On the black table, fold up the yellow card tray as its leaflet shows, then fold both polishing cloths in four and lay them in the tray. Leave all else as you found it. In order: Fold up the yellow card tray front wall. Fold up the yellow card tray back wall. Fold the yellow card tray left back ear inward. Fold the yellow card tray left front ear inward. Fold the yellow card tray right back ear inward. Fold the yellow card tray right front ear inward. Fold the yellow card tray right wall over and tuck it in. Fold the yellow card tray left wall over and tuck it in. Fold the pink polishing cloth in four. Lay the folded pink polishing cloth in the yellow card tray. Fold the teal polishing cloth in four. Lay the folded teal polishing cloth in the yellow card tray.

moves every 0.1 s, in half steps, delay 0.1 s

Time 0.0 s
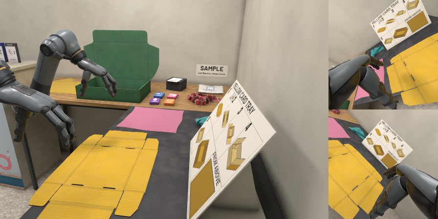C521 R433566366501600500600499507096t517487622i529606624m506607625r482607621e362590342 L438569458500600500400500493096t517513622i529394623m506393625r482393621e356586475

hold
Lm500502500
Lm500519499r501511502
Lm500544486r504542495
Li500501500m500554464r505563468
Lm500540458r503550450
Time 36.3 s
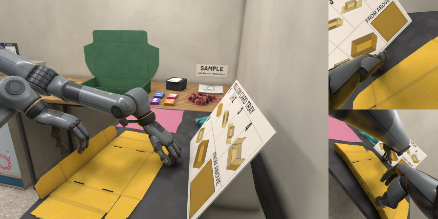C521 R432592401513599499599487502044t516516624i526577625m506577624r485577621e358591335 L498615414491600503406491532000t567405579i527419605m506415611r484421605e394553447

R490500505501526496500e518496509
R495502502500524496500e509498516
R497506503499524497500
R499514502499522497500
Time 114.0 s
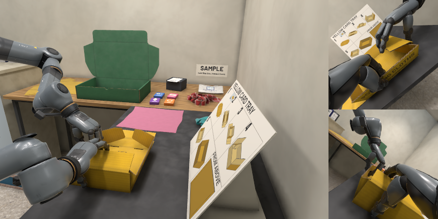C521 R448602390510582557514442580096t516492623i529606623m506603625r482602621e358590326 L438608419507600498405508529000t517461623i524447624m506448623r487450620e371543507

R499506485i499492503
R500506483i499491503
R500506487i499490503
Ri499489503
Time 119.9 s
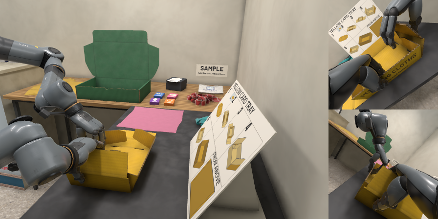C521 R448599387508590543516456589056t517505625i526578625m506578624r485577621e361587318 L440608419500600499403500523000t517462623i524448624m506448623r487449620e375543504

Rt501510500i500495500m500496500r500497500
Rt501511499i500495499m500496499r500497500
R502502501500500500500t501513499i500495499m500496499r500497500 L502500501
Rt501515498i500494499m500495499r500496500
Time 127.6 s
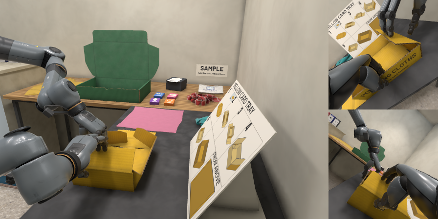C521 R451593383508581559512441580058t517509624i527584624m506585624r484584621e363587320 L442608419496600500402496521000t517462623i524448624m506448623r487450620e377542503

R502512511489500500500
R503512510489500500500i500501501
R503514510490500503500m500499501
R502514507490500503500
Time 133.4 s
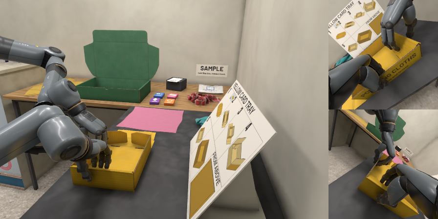C521 R451603386502599516515484598035t517522623i526572624m506575624r485571621e372581319 L442608418495600500402495521000t517462623i524448623m506448623r487450620e377542503

R501506498497500501500t500501500
R501508496493500502500t500504500i500501500
R500510494490500503500
R500512494490500503500
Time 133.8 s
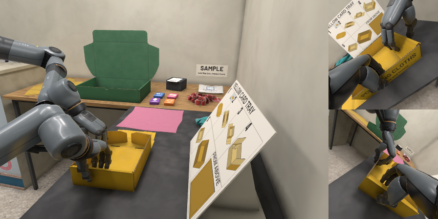C521 R451604386502599512514487598034t517524623i526574624m506576624r485572621e373581319 L442608419495600500402495521000t517462623i524448623m506448623r487450620e377542503

R500512494490500503500t500502500i500501500
R500510494491500501500t500502500r500499500
R500510494491500501500
R500510494492500504500t500502500i500501500
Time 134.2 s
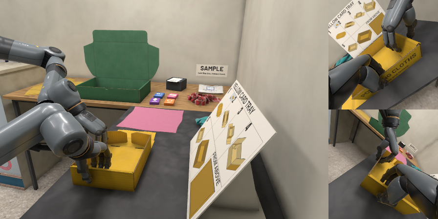C521 R451605385502600507514493599033t517526623i526575624m506576624r485572621e374580319 L442608419495600500402495521000t517462623i524448623m506448623r487450620e377542503

R500510494492500504500r500499500
R500510494493500502500
R500508494493500502500t500502500r500499500
hold
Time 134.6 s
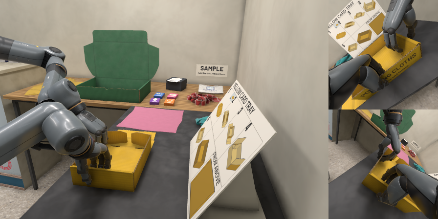C521 R451606384501600501514499599031t517528623i526576624m506576624r485573621e375579319 L442608418495600500402495521000t517462623i524448623m506448623r487450620e377542503

Rr500499500
R501506498
hold
Rr500499500
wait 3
Ri500498500m500499500
Rt501510497i499492499m500496499r500497499
Rt502520493i499487498m500493498r500496499
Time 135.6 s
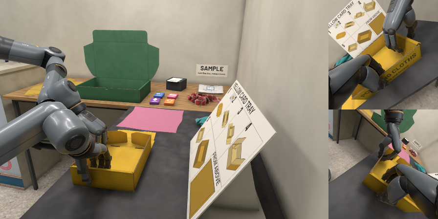C521 R451606384501600500514499599027t518532622i526575624m506575624r485573621e375579319 L442608418495600500402495521000t517462623i524448623m506448623r487450620e377542503

Rt502521492i499487497m500493498r500496499
Rt502518494i499488498m500493499r500497500
R502500501i499488497r500496500
R502500501502500501500t502517494m500494499
R501500498506500500500t502518493i499487497m500493499r500496499
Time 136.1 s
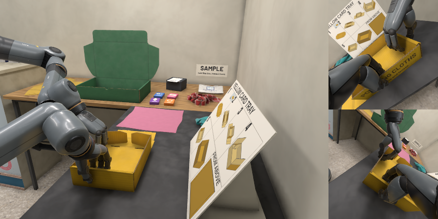C521 R451607383500600501514499599017t517537621i526570624m506571624r485570621e375579318 L442608418495600500402495521000t517462623i524448623m506448623r487450620e377542503

R501500496509502499500r500495499
R500500496511502498500m500493498
R500498494511500498500
R500498494509500499500
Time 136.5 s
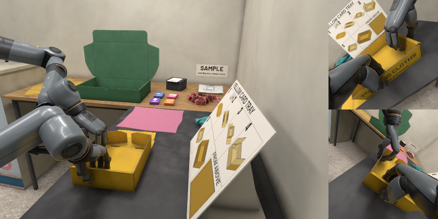C521 R451607383501600509514491599016t517538621i526570624m506571624r485570621e372581318 L442608418495600500402495521000t517462623i524448623m506448623r487450620e377542503

R502498494509500499500
R502498494511500498500 Lt503476490i499513494
R500498496509500499500t503518493i499486497m500492498
R501498496504502500500
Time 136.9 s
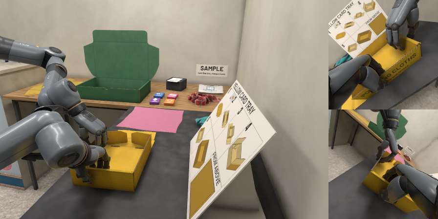C521 R451606382502599515514485598015t517538621i526570624m506571624r485570621e371582317 L442608418495600500402495521000t517462623i524448624m506448623r487450620e377542503

hold
hold
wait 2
Rt503519492i499495500m500494501r500495501
Rr501494501
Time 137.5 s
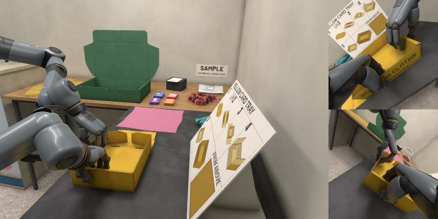C521 R451606382502599516514484598015t518539621i526570625m506571626r485570622e370582317 L442608418495600500402495521000t517462623i524448624m506448623r487449620e377542503

Rt503518493
Ri499493500r501493499
R500500500
Rm500493498
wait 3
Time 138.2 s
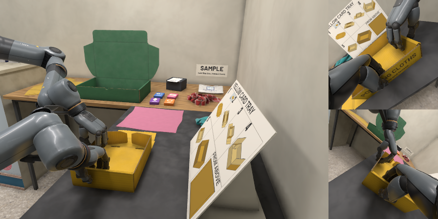C521 R451606382502599516514483598015t518539622i526571627m506571627r485570623e370582317 L442608418495600500402495521000t517462623i524448624m506448623r487449620e377542503

R501500498504500500500
R501502498511500498500
R501502498513502499500
R501502498513502499500
R501502498513502499500
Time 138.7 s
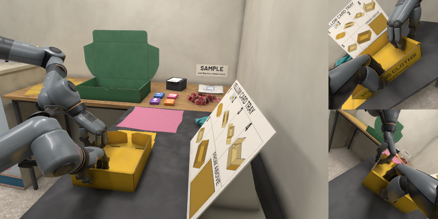C521 R451606382503597524514476596015t518539622i526571627m506571627r485570623e368583317 L442608418495600500402495521000t517462623i524448624m506448623r487449620e377542503

R501502498513502499500
R501502498513502499500
R501502498514502497500
R501502498514500497500
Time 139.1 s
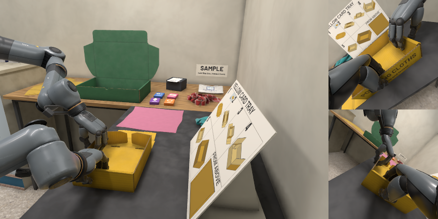C521 R451607382505594533514466593015t518540621i526571627m506571627r485571624e365584317 L442608418495600500402495521000t517462623i524448624m506448623r487449620e377542503

R501502498513500499500
R500500500509502499500
hold
Ri499494500
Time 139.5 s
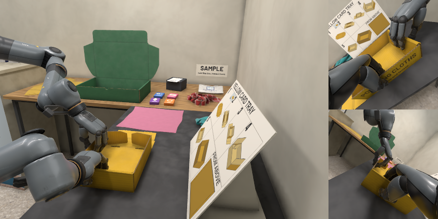C521 R451607381506591540513459590014t518540621i526571627m506571627r485571624e364585318 L442608418495600500402495521000t517462623i524448624m506448623r487449620e377542503

hold
hold
hold
R502502507493500502500t502512495i500496499m500495498r500494499
R503502514484500503500t501504499i500499500m500498500r500498500
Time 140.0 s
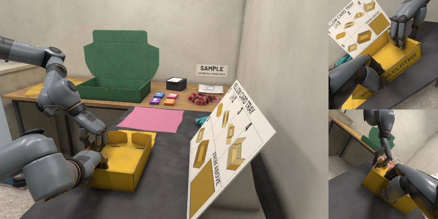C521 R451607382505592538513461591014t518540621i526571628m506571627r485571624e365585318 L442608418495600500402495521000t517462623i524448624m506448623r487449620e377542503

R506502517480502503500t500499500i500501500m500501500r500501500
R506504517477502504500i500502500m500502500r500502500
R507506515477500504500t500500499i500503500m500503500r500503500
R507506511478500502500t500501499m500502499r500503500
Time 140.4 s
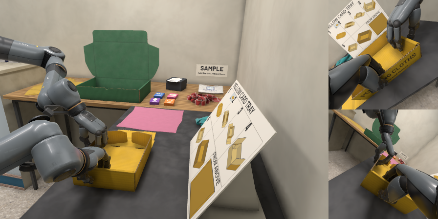C521 R452606384503597523514476596023t518534622i526574628m506574627r485573624e370582318 L442608418495600500402495521000t517462623i524448624m506448623r487449620e377542503

R507506509478500502500t500497500i500504499m500504499r500504499
R508506507477500504500t499490501i501509498m500505498r500504498
R508508507477500504500t499488501i501505497m500503498r500500498
R507506505478500502500t499488501i500497497m500500498r500498498
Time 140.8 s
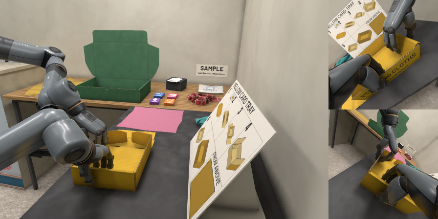C521 R453607385501600507514493599039t517525623i527581626m506579625r485577622e375580319 L442608418495600500402495521000t517462623i524448624m506448623r487450620e377542503

R506506502480500503500t500496500i499493499m500498498r500496499
R506504502482500502500i499494500m500497499
R504504501484500503500t500502500i500495500r500497499
R504504500487500501500i500496500m500497501r500497499
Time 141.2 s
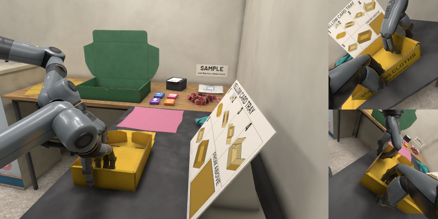C521 R454608385499600494514506599038t517520623i526574625m506576624r485574621e379577321 L442608418495600500402495521000t517462623i524448624m506448623r487449620e377542503

R505504498491500501500i500496500m500497501
R503502499i500496500m500497501r500499500
Rr500501501
Rm500498500
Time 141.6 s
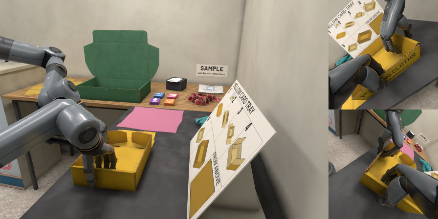C521 R454608385499600490515510598035t517521624i526572625m506573625r485573621e381576321 L442608418495600500402495521000t517462623i524448624m506448623r487450620e377542503

Rt500502500i500498500m500499500r500498500
R501502498503500499500t500505500i500499500r500495500
R501502498504500500500r500495500
R500502496506500500500t500504500r500499500
R500500494506500500500t500504500r500501500
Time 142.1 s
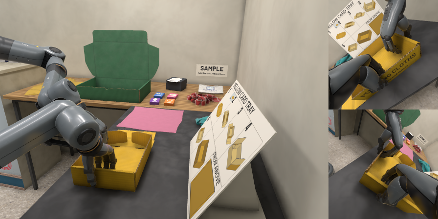C521 R454609385499600493515507599030t517526624i526572625m506573625r485570621e380577321 L442608418495600500402495521000t517462623i524448624m506448623r487450620e377542503

R500500494507500498500t500504500
R500500494509500499500
R500500494509500499500t500504500i500499500
R501500492509500499500
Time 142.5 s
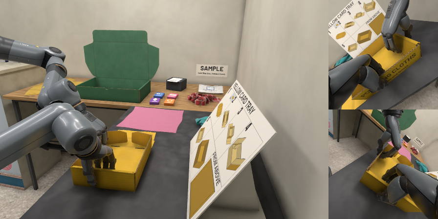C521 R454609384500600499514501599027t517530624i526573625m506573625r485572621e378578320 L442608418495600500402495521000t517462623i524448624m506448623r487450620e377542503

R499500491507500498500t500504500
R498502493507500498500t500504499i500495499m500497499r500498499
R500502494507500498500t501513495i499489497m500494498r500497499
Rt502521491i499484496m500492497r500496499
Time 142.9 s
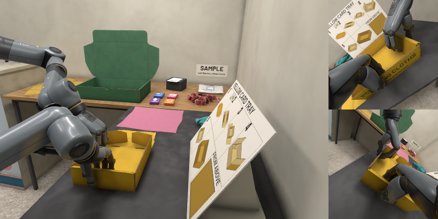C521 R454609383501600505514495599021t517534623i526571625m506572625r485571621e375579319 L442608418495600500402495521000t517462623i524448624m506448623r487449620e377542503

R501500496502502501500t503522491i499484496m500492498r500496499
R501498498m500492498
Rt503520492r500496499
R503498499500500500500m500492498
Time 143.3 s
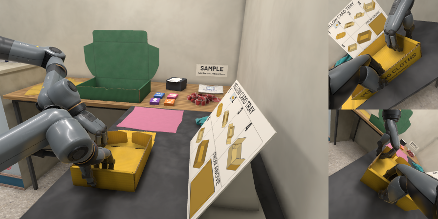C521 R454609383501600506515494599018t517536622i526570624m506571624r485570621e375579318 L442608418495600500402495521000t517462623i524448624m506448623r487449620e377542503

Rt503521492i499485496
hold
hold
hold
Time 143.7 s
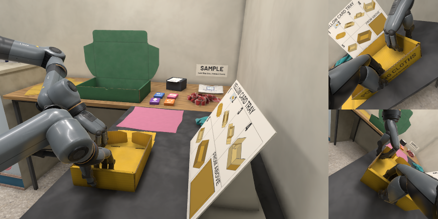C521 R454609383501600506515494599018t517536622i526570624m506571624r485570621e375579318 L442608418495600500402495521000t517462623i524448624m506448623r487449620e377542503

hold
hold
R500500500
hold
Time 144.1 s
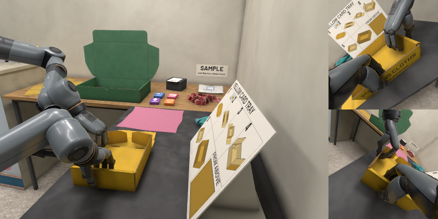C521 R454609383501600506515494599016t517536622i526569624m506570624r485570621e375579318 L442608418495600500402495521000t517462623i524448624m506448623r487449620e377542503

R501500498502500501500
R500500496504500500500
R500500496507500498500
R500500496507500498500i499485496m500492498r500496499 L499504504
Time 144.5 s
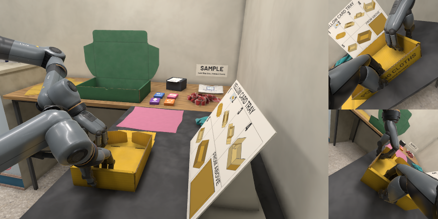C521 R454609382501600509514491599015t517537622i526569624m506570624r485570621e374580318 L442608418495600500402495521000t517462623i524448624m506448623r487449620e377542503

R500500496506500500500
R500500494506500500500 L500506504
R500500494507502498500
R500500494507502498500i499484495m500492497
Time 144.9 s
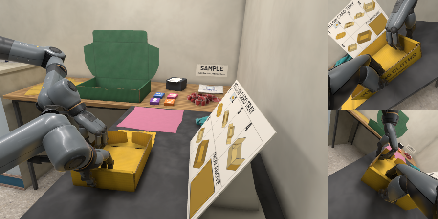C521 R454609382502599514514486598013t517539622i525568624m506569624r485569620e372580317 L442608418495600500402495521000t517462623i524448624m506448623r487449620e377542503

R500500494506500500500
R500500494504500500500
R502500494504500500500
L500504506
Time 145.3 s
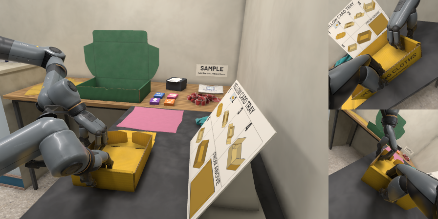C521 R453609381502598517514482597010t517541621i525568624m506568624r485569620e371581317 L442608418495600500402495521000t517462623i524448624m506448623r487449620e377542503

hold
hold
hold
R501500496498502499500
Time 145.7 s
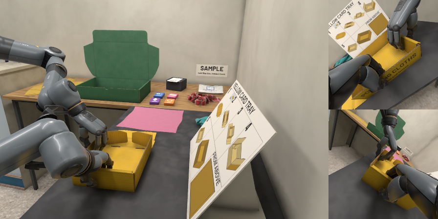C521 R453609381502598518514482597010t517541621i525567624m506568624r485568620e371581317 L442608418495600500402495521000t517462623i524447624m506448623r487449620e377542503

R500500494
R500500494498500499500t502514494m500492497r500496499
R501500492497500501500
hold
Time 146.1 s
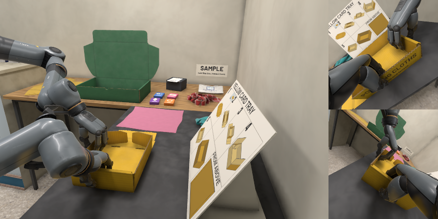C521 R453609381502599517514483598009t517542621i525567624m506568624r486568620e371581317 L442608418495600500402495521000t517461623i524447624m506447623r487449620e377542503

R504500491496502500500
hold
R502500490
R502500490t502513495
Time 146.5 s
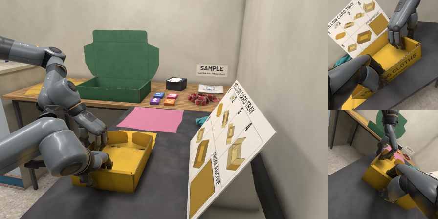C521 R453609381502599515514485598009t517542621i525567624m506568624r486568620e371581317 L442608418495600500402495521000t517461623i524447624m506447623r487449621e377542503

Ri499484495
hold
Rt501512495
hold
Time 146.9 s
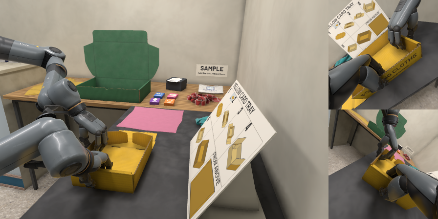C521 R453609380502599515514485598006t517543621i525566624m506567623r486567620e371581316 L442608418495600500402495522000t517461623i524447624m506447623r487449621e377542503

R503500493498500499500m500493498r500497500
Rm500493498
hold
R502500494496502500500i499485495r500496499 Lt503478491m500505498
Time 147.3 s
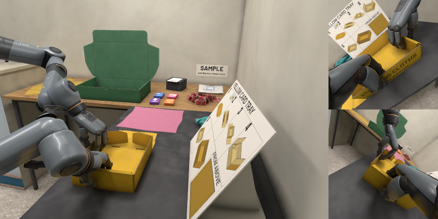C521 R453609380502599515514485598006t517544620i525566624m506566624r486566620e371581316 L442608418495600500402495522000t517461623i524447624m506447623r487449621e377542503

R502502494491502501500
R503502493489500502500m500493498
R503504493489500502500
R503506493489502502500
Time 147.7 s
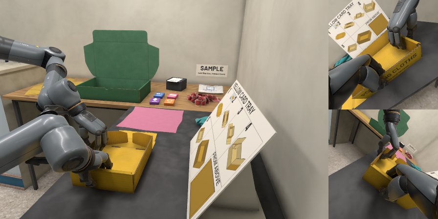C521 R453610380501600509514491599004t517544620i525565624m506565623r486565620e373580317 L442608418495600500402495522000t517461623i524447624m506447624r487449621e377542503

R502506494489502500500r500498500
R502508494489500500500i499485496m500494498
R503508493489500502500
Rt501511496r500497499 L502506507
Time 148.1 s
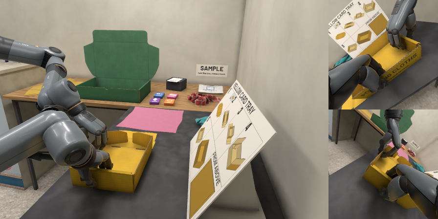C521 R453609380501600502514498599004t517544620i525565624m506565624r486565620e375579317 L442608418495600500402495521000t517461623i524447624m506447624r487449621e377542503

hold
hold
hold
R504508495t501505498i500492498m500497499r500499500
R503504499t500500499i500499500m500499500r500499500
